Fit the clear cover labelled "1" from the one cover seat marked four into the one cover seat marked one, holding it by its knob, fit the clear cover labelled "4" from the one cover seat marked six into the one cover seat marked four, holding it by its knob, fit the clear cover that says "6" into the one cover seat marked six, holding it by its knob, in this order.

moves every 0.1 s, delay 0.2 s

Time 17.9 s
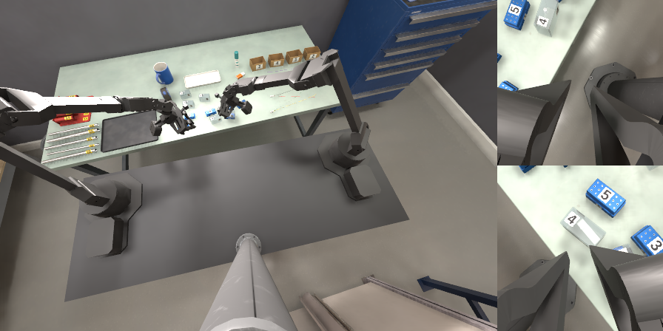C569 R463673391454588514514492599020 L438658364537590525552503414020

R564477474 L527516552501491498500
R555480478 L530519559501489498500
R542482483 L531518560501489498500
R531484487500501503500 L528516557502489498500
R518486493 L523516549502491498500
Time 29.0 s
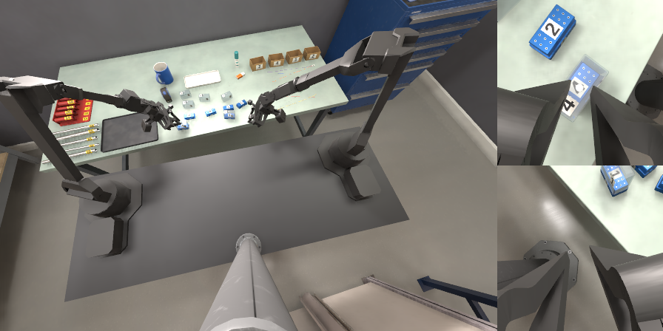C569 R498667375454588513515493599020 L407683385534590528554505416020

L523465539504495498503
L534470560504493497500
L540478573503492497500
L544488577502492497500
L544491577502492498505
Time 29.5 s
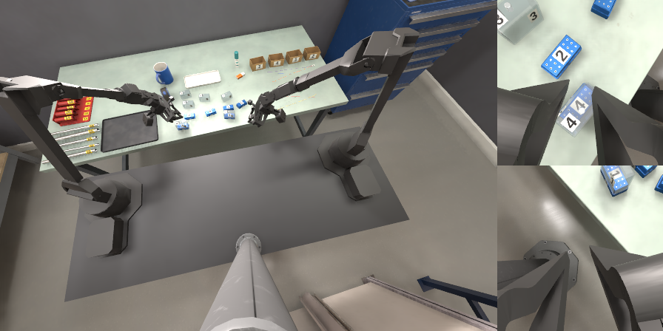C569 R498667375454588513515493599020 L412676394534589530561504421023

L543490575502492498500
L541489571502492499500
R496489503502500503500 L535492562503493499500
L528496551503495499500
L519500536503497499500
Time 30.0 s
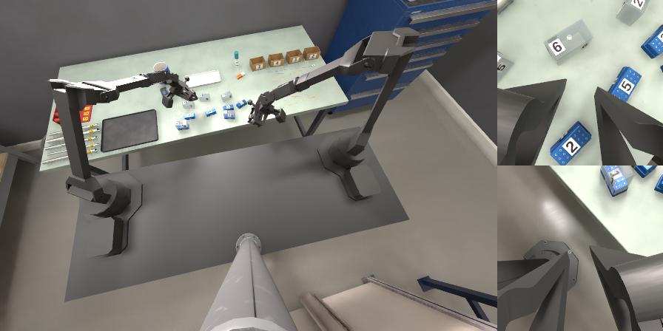C569 R498667375454588513515493599020 L428674422532588534572500431028

L511501523503498499500
L506498514
L504494509
L504490507503500499500
hold
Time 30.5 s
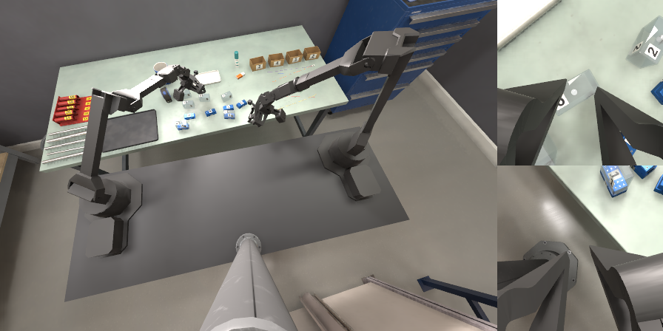C569 R498667376454588513515493599020 L435678435531588537576500435028

L503490505503500499492
L500495504502500499500
L497501504501500500500
L496505503
L495506503500499500500
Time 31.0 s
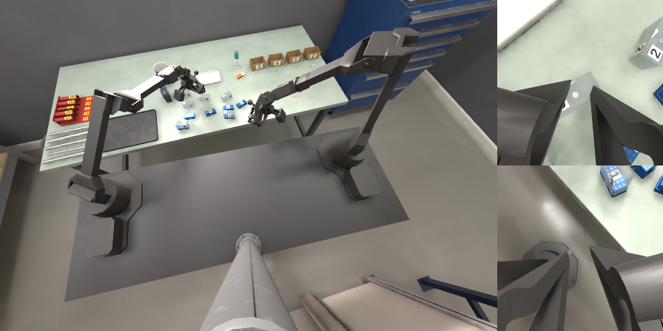C569 R498667376454588513515493599020 L435679435531588537576501435020

L497501504
L500498504
L501497504502500499500
L501497504
hold
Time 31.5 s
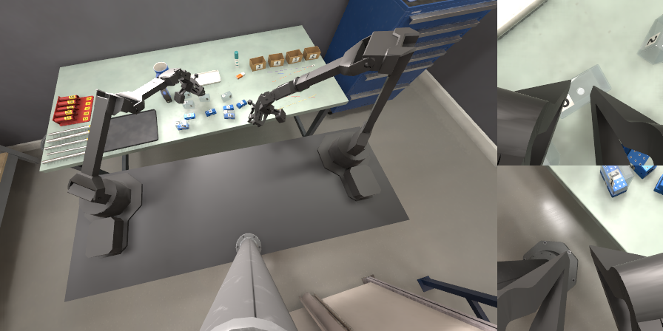C569 R498667376454588513515493599020 L434683435530589536576500435020

hold
hold
hold
L501491505502500499480
hold
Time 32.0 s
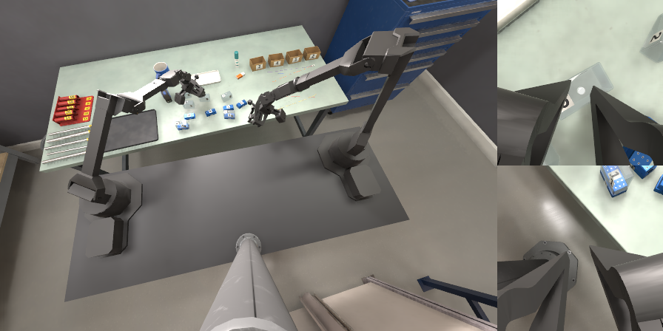C569 R498667376454588513515493599020 L434685435530589535576500435020

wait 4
L502475505503500499500
L504460504504500499500
L509448496
L517439485506501498500
L527443468
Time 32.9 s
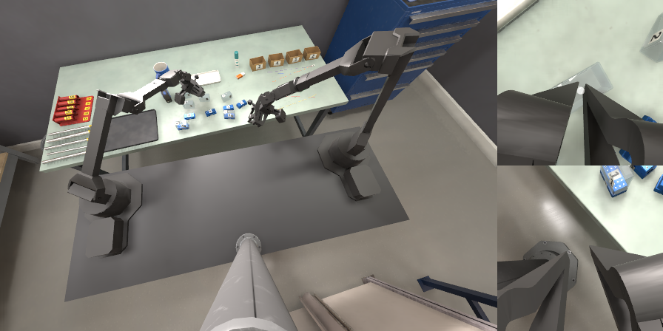C569 R498667376454588513515493599020 L434685434530589535576500435006

L534456452
L538469440504501497500
L538476435
L534479439
L529483446504501498500
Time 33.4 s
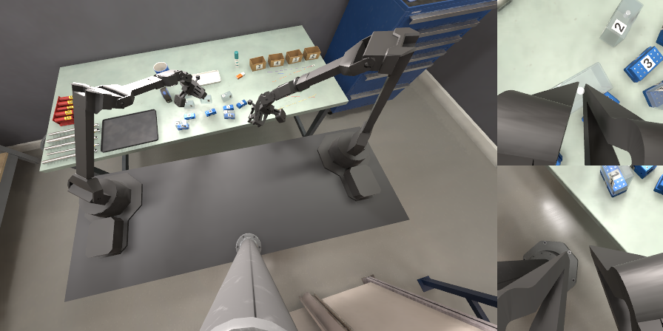C569 R498667376454588513515493599020 L441674419530588536576500435006

L521498457503501499500
L513513469502501500500
L508514484
L505508497502500498500
L503505502
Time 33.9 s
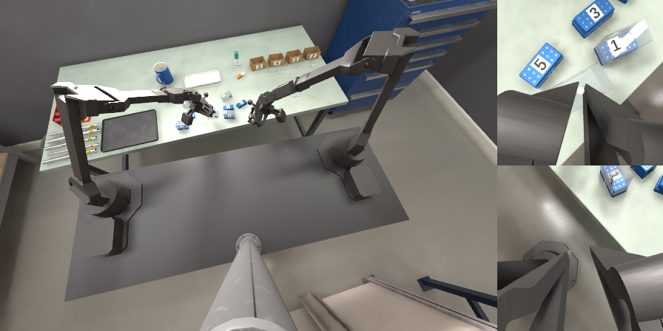C569 R498667376454588513515493599020 L452678396530589534575500434006

hold
hold
hold
L501498504
L502502504502500499500
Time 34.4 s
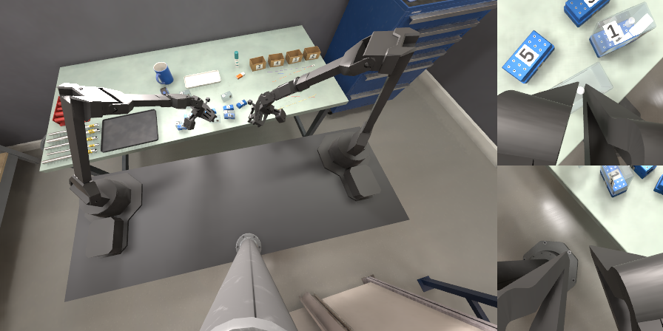C569 R498667376454588513515493599020 L453682394531589535575500434006

L502504505
L502504505
L502501505
hold
hold
